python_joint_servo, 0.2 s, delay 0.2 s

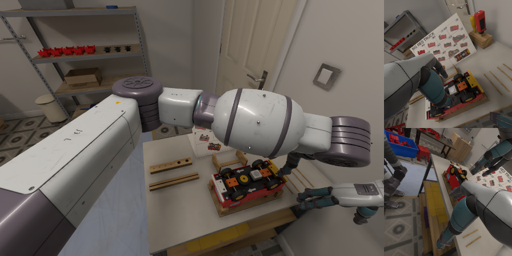R joints 113 103 -112 122 113 -52 -66, 406 -452 118, 0 0 -100, 34 94 0, 119, tips 18 -19 150, 31 140 150, 6 144 153. L joints 107 -5 -93 105 54 -110 122, 530 -275 218, -1 0 -100, -95 -31 1, 39, tips 21 -17 153, 22 -99 154, 9 -54 93. Torso joints 490. Base. Camera 194 2 664, 76 2 -66, 2 -100 0
right.servo_j([1.968, 1.790, -1.960, 2.126, 1.980, -0.903, -1.157])
right.gripper.move(0.119)
right.move_thumb(0.018, -0.019, 0.150)
right.move_index(0.031, 0.140, 0.150)
right.move_middle(0.006, 0.144, 0.153)
left.servo_j([1.861, -0.079, -1.622, 1.829, 0.944, -1.922, 2.131])
left.gripper.move(0.039)
left.move_thumb(0.021, -0.017, 0.153)
left.move_index(0.022, -0.099, 0.154)
left.move_middle(0.009, -0.054, 0.093)
torso.move(0.490)
base.move(0.000, 0.000, 0.000)

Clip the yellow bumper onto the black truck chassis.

finish()
